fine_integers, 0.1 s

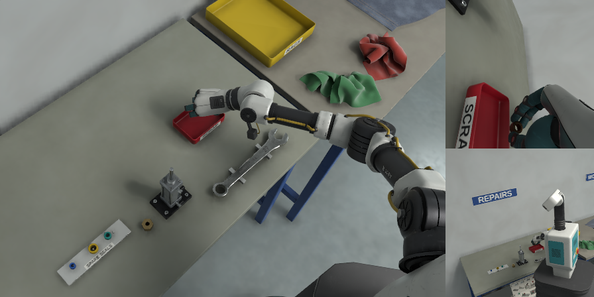R 466 -620 64, 40 -41 -82, 87 45 20, 11, tips 15 34 124, 24 60 125, 6 60 125, -10 42 56, -22 42 51. Base. Camera 408 134 1157, -3 -50 -86, -99 -13 11
46634,-61960,6424,13836,21298,-1803,1123,1518,3369,12430,2360,6032,12519,628,5950,12494,-1038,4238,5580,-2193,4181,5087,0,0,0

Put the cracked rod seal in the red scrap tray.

46651,-61985,4518,13647,21415,-1717,0,1618,4471,12117,2268,5596,12399,615,5513,12291,-1060,4262,5556,-2149,4180,5079,1,1,-1
